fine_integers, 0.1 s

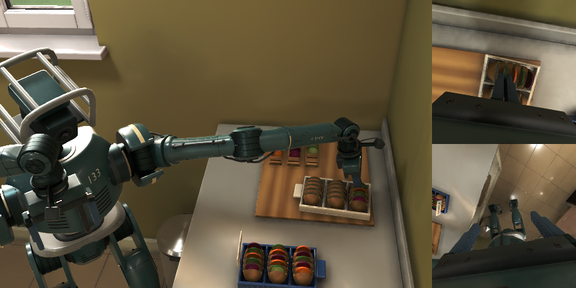R 347 -57 377, 0 0 -100, 0 -100 0, 110. L 356 784 79, 17 20 -96, 71 -71 -2, 4. Base. Camera 1137 -95 1136, -70 36 -62, 50 86 -7
34747,-5727,37682,-31408,3,-7,11000,35555,78407,7909,-27733,-11404,-3626,394,0,0,0

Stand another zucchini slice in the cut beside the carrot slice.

34757,-5734,37677,-31406,4,-5,11000,35558,78400,7906,-27742,-11413,-3633,1394,-24,-10,0
